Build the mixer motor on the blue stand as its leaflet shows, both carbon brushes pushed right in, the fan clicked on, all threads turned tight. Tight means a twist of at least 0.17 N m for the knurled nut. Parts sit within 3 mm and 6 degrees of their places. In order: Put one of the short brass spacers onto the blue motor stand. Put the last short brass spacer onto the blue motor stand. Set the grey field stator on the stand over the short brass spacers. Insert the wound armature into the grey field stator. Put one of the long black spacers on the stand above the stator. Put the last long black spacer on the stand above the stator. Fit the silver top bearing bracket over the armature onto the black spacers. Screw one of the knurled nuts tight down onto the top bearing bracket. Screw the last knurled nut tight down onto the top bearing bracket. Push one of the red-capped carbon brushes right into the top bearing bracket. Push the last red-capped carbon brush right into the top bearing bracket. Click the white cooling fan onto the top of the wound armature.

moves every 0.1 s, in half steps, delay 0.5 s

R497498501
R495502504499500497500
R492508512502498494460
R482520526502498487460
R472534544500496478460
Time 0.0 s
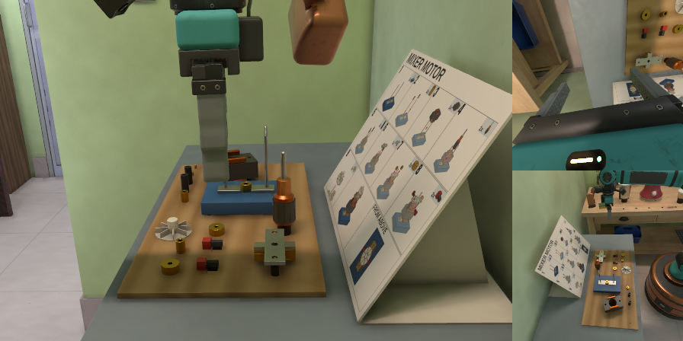C520 R489538364500600500495500600110

R460550565502494470460
R452564581503492461476
R447574592506492453500
R443578597505492450500
R442578598506492448500
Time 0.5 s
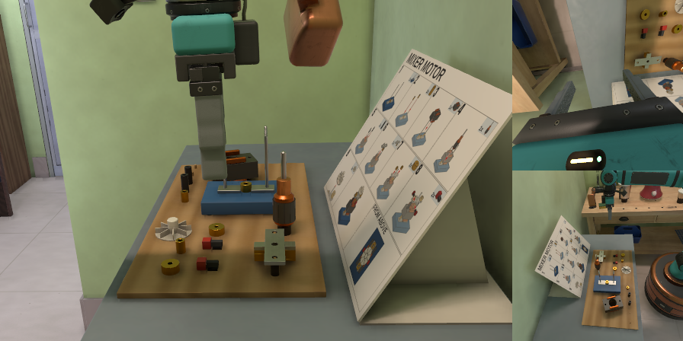C520 R487541366504600501494500600065

R441578600508492450500
R443580601510490451500
R443580601510490451500
R446580599510490451500
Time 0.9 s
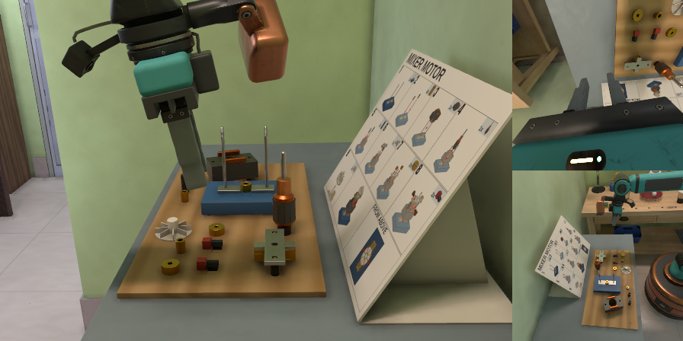C520 R480551379525597502490500599033

R449576596510492454500
R454570588509492458500
R464564577509492462500
R477554562508494471500
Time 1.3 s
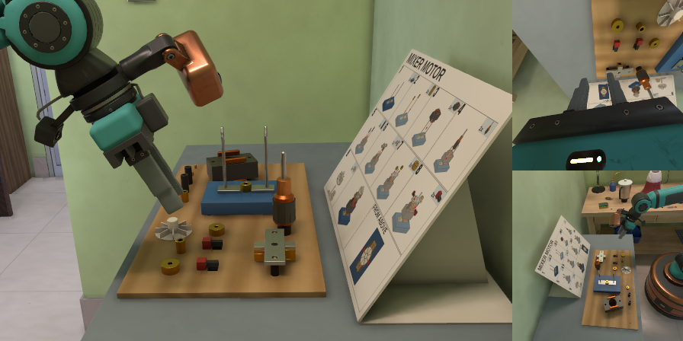C520 R472563393548588506486501599033

R490546549506494480500
R508540537504496488500
R526540525
R536534515
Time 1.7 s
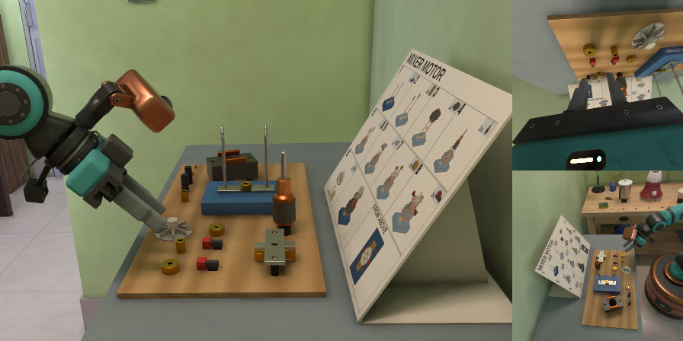C520 R464576409569572512482501598033

R532528510
R521516505
hold
hold
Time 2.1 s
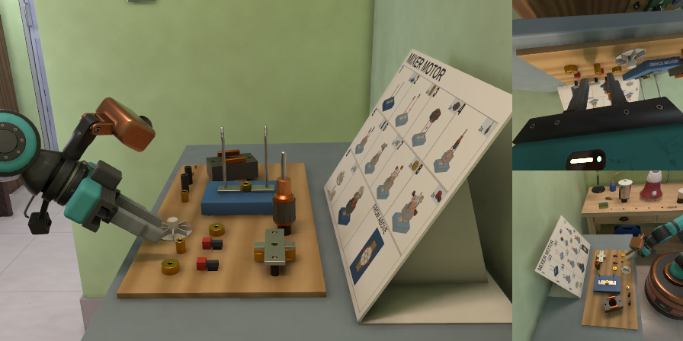C520 R463585418578561517479500598033

R500498500
hold
hold
hold
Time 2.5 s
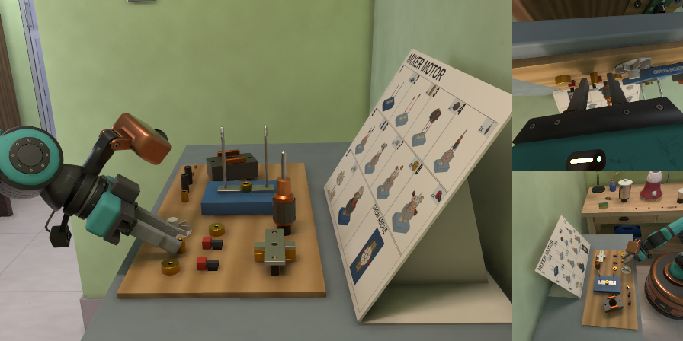C520 R468590420578560517478500598033

hold
R497496501
R496496499
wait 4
R504498498
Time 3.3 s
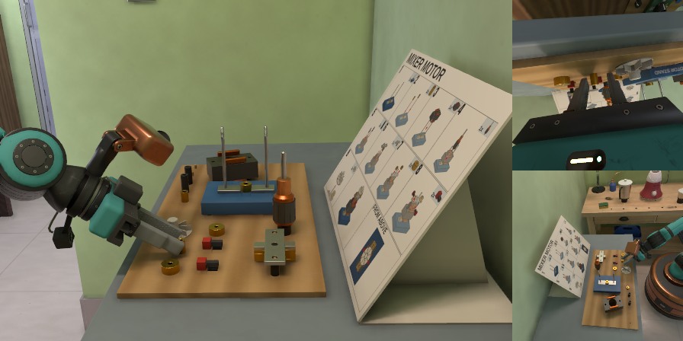C520 R468590420578560517478500598033

R509498494
R512498494
R509498494
R505498496
R501498498501500498500
hold
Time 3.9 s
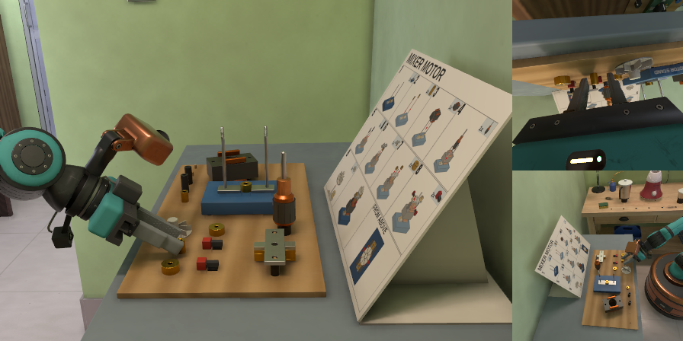C520 R468590420578560517478500598033

R499498502501500498467
hold
hold
R498498499
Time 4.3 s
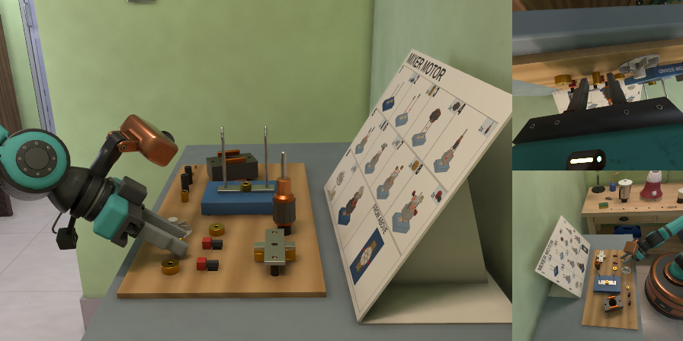C520 R470590419578560517478500598033

R498496499
R498486499
R499470502
R504444515500498500500
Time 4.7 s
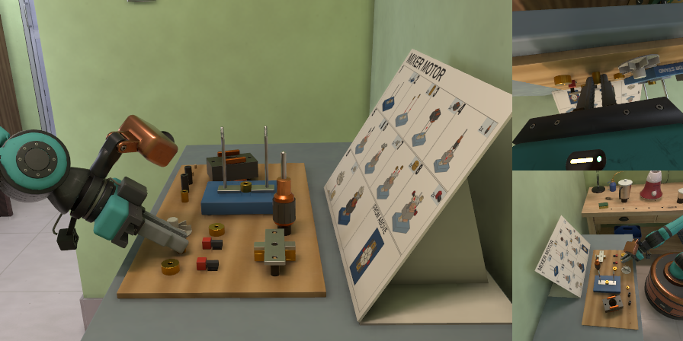C520 R470590419578560518478500598013

R509424533500494500500
R519410561500488500500
R525404583500484500500
R531404599500482500500
R534408609500480500500
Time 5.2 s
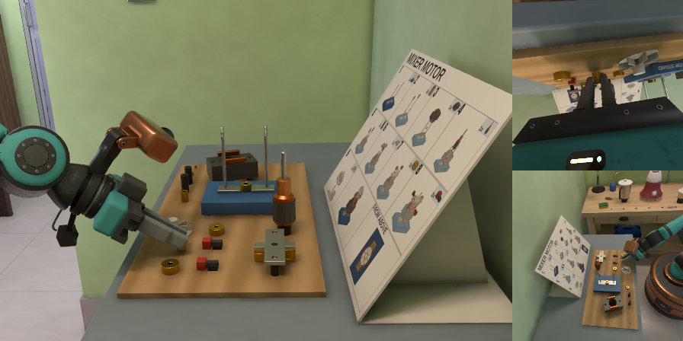C520 R470586419578560518478500598013

R535414611500480500500
R537418613503480499500
R534426609503482499500
R532436602503482499500
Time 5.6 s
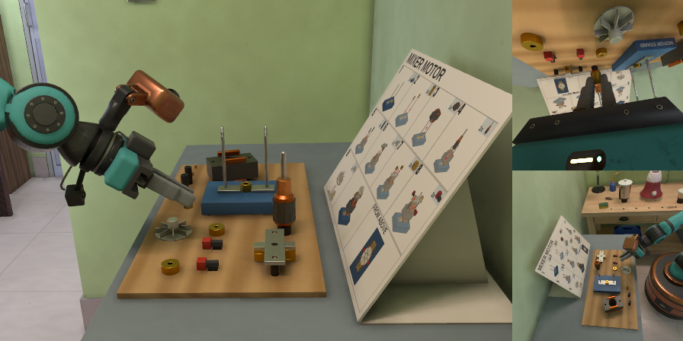C520 R474571431577560523471500596013

R526454589501486498500
R522470571501488498500
R515490549
R508504527
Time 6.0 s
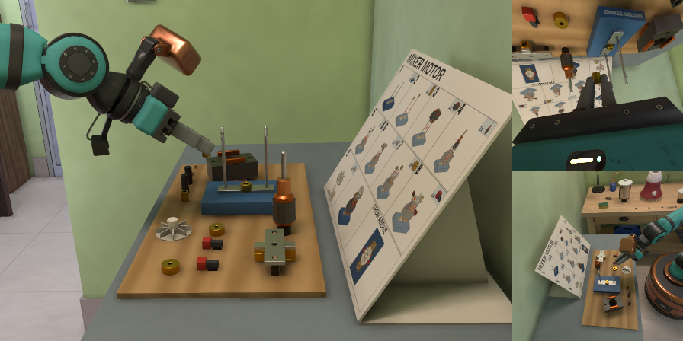C520 R480560447574561530462500593013

hold
hold
R497498501
hold
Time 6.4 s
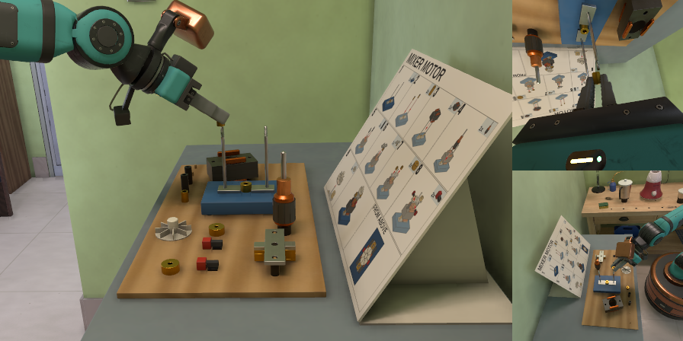C520 R484553461571560536455500589013

R498498499
hold
hold
hold
R498496496
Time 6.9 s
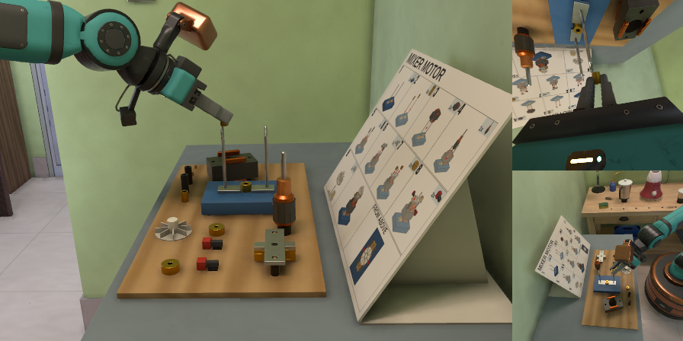C520 R485554464571560537454500589013

hold
hold
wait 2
R498488499
R497476498
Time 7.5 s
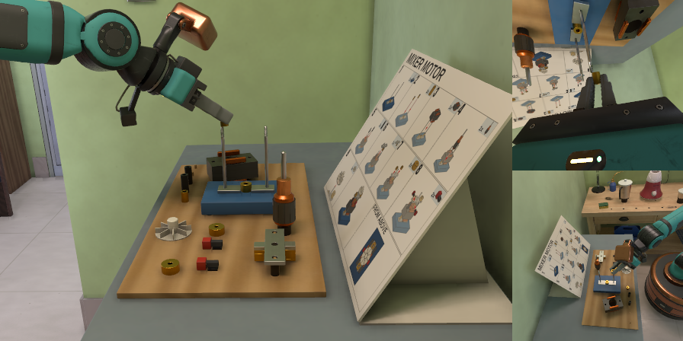C520 R485554464571560537454500589013

R498462496500498500500
R496456495
R494464491
R492480490
R492504490
R494526491
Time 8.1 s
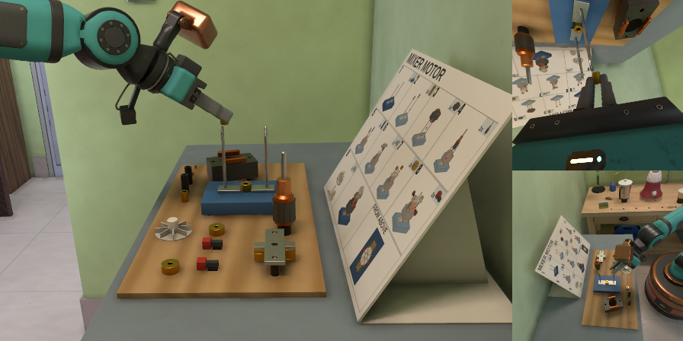C520 R485552464571560537454500589013

R496532495
R498526496
R497514498
hold
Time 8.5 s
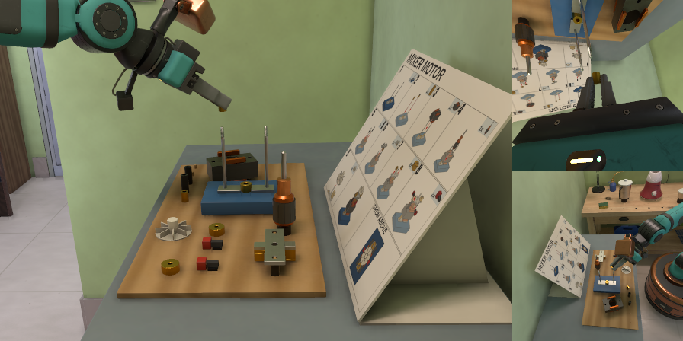C520 R485547463571560537454500589013

hold
hold
R498498499
R498502499
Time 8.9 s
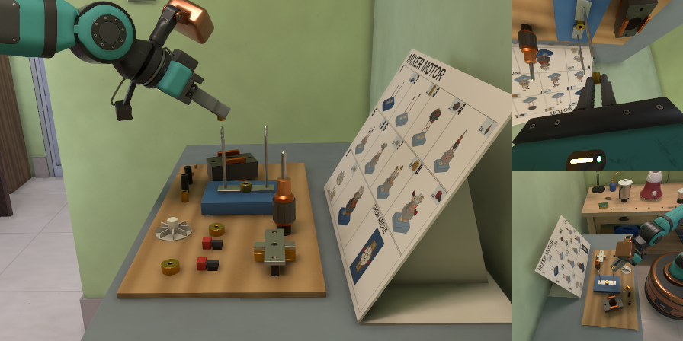C520 R484551462571560537454500589013

R498504499498500499500
R498508499
R498510499
R498512499
R498510499
R497506498
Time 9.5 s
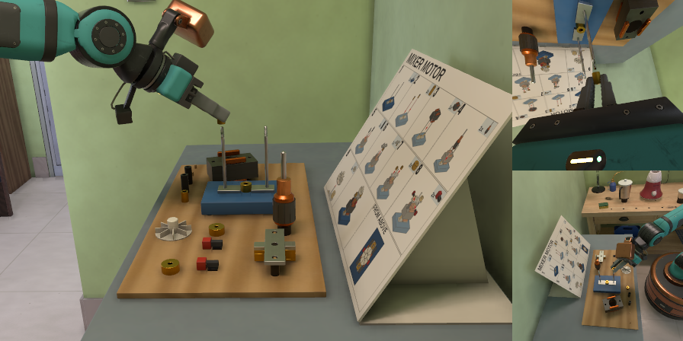C520 R484552462571560537454500589013

R497502498
hold
hold
R498508499
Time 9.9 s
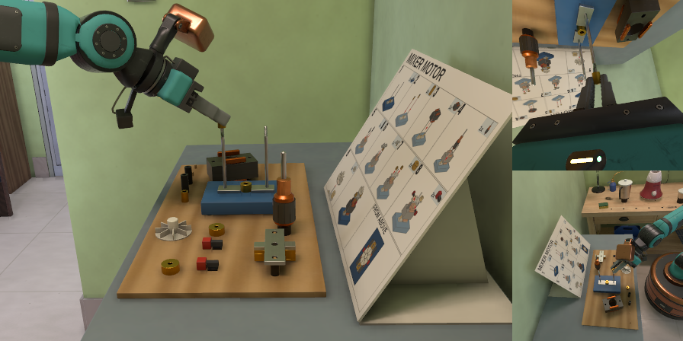C520 R484555462571560537454501589013

R498522499
R498548499
R498570499502500501500
R497588498
R497594498
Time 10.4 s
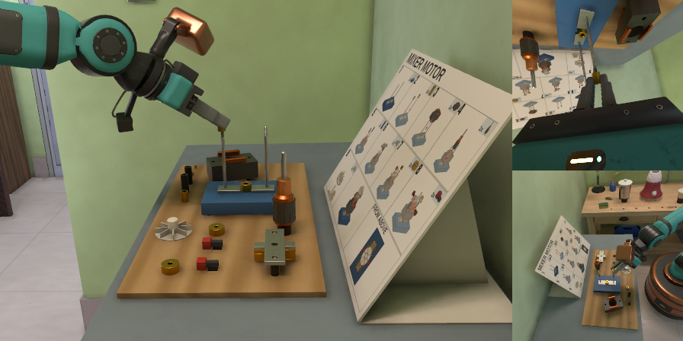C520 R484555462571560537454501589013

R497588498
R497576498
R498554499
R498536499500500500510
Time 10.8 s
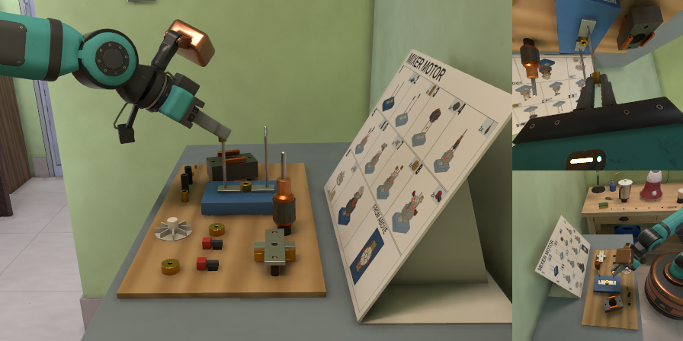C520 R484562462571560537454500589013

hold
hold
hold
hold
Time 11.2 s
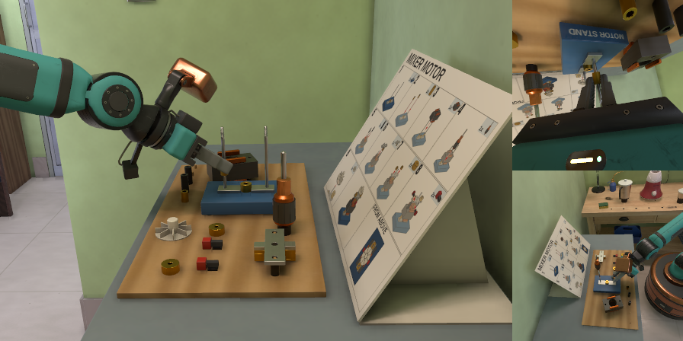C520 R484577462571560537454500589012

hold
R489492495
R476484489500498500500
R451478483500492500500
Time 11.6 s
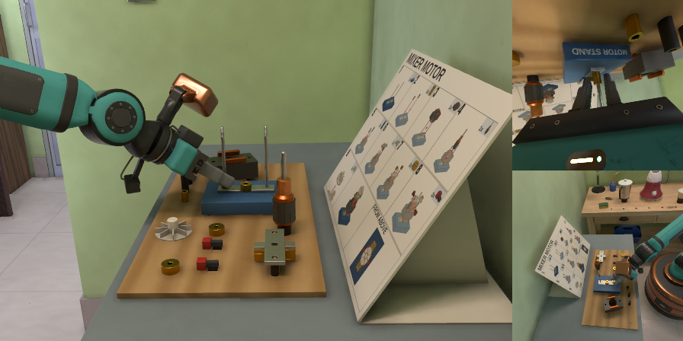C520 R484582462571560537454500589022

R426474481501482498511
R406482481501474498500
R394492485501470498500
R399504491501470498500
R413512499501474498500
R444522510501480498500
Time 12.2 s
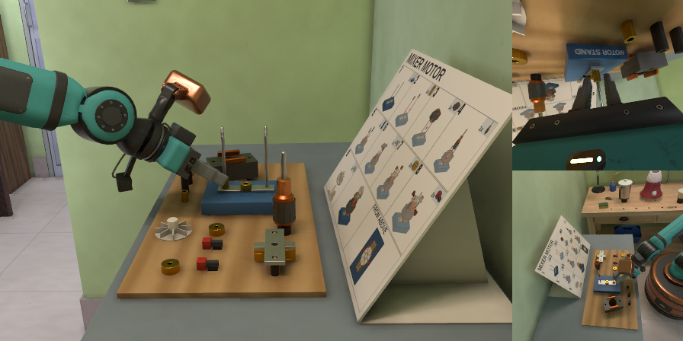C520 R478579460569560540450500587024

R474530521500486500500
R504536529
R522538535
R526532530
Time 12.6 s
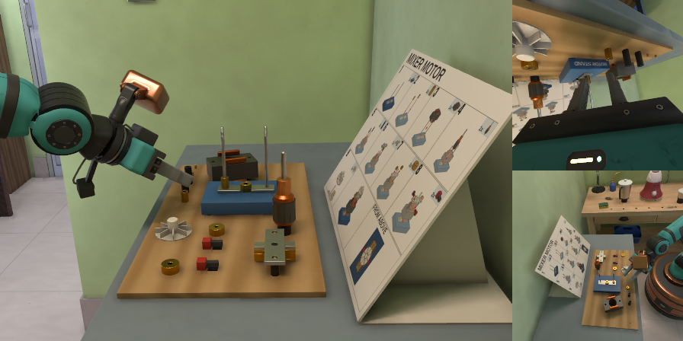C520 R464579458564559550438500579033

R521522522
R511510512
hold
hold
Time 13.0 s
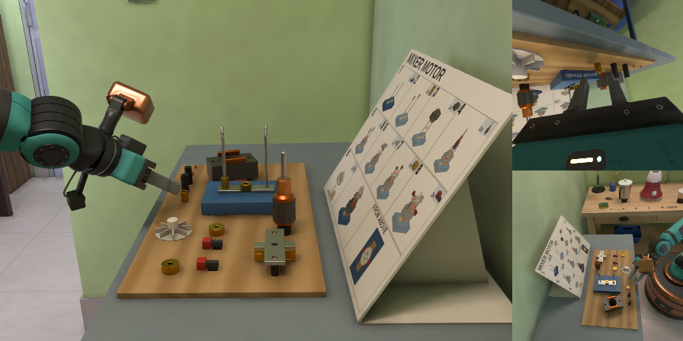C520 R460585462560559554433500574033

hold
R502500504
R507506507500498500500
R509508511
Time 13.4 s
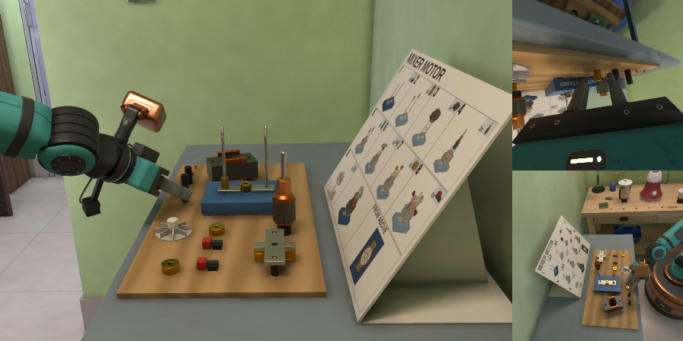C520 R463588465560559554432500574033

R510508510
hold
R502500504503500499500
hold
R498498499501500498466
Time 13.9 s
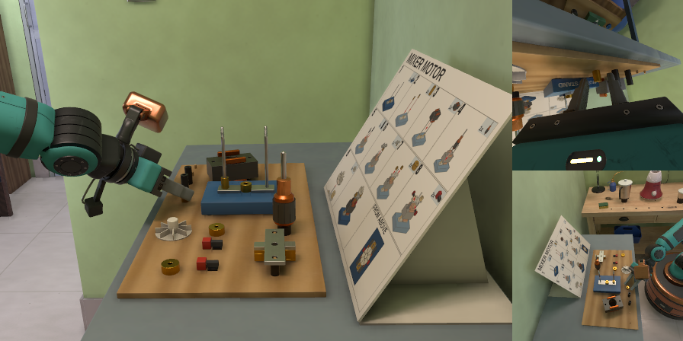C520 R464589466559559555432500573033

R498498499500500500500
hold
hold
R498494499
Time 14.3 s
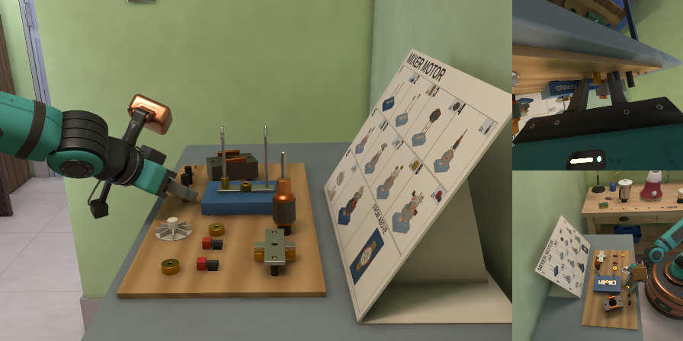C520 R465590468559559555432500573033

R497484498
R498468499
R498438499500496500500
R501410498500494500500
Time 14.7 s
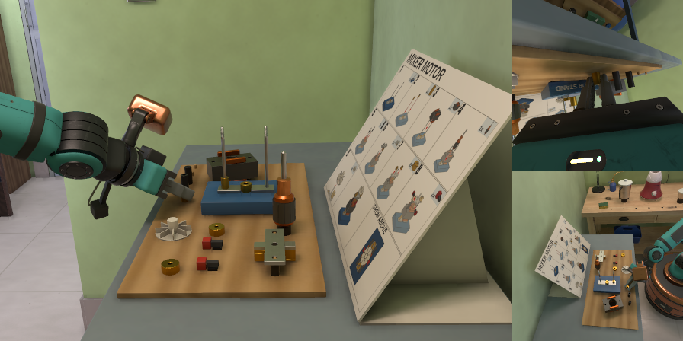C520 R466590467559559555432500573012

R504384498500490500500
R509368497500488500500
R519360496501484498500
R533362494501484498500
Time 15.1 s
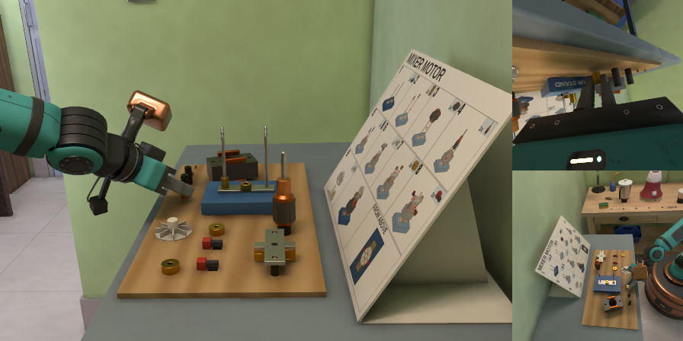C520 R465587467559559555432500573012

R551376494501484498500
R570394490500486500500
R590424486500486500500
R606454483500486500500
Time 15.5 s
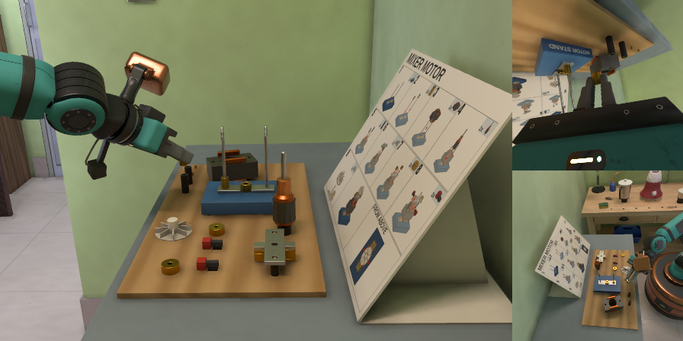C520 R467569467556559558428500569012

R615484482501486498500
R615502482501486498500
R598518485501488498500
R575526486500490500500
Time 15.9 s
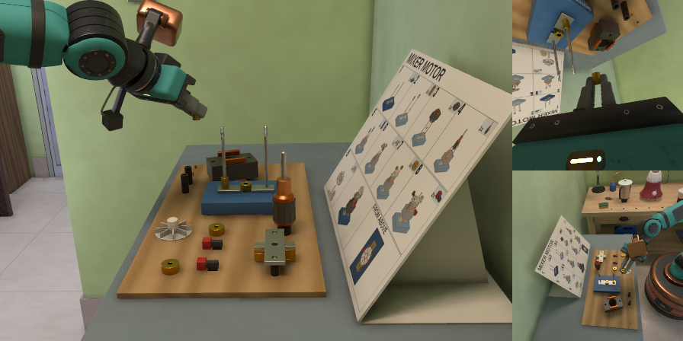C520 R477548466550559564421500562012

R547528491
R523524494
hold
R501506498
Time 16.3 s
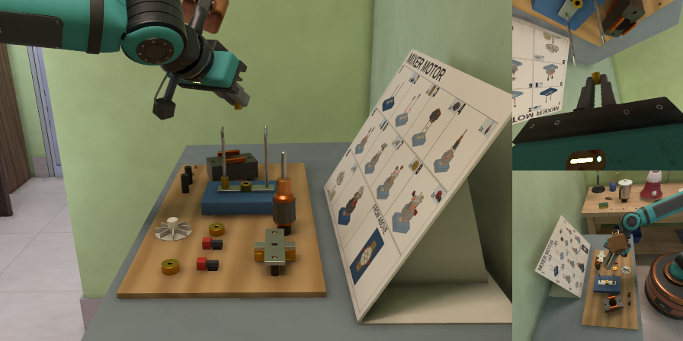C520 R496547463544559568416500555012

hold
hold
hold
hold
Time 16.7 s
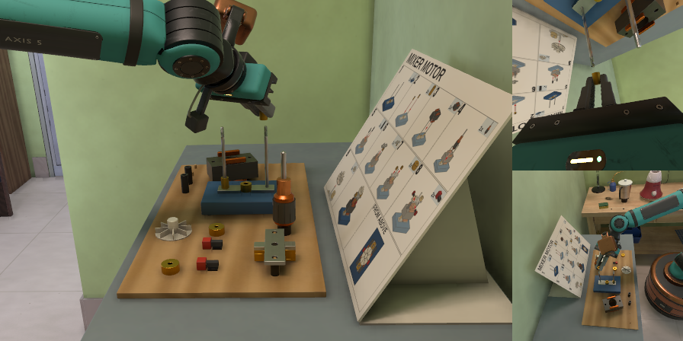C520 R502552462543559569415500553012

R499502497
R499506497501500498500
R501510498
R498510499
R498510499
R497510498
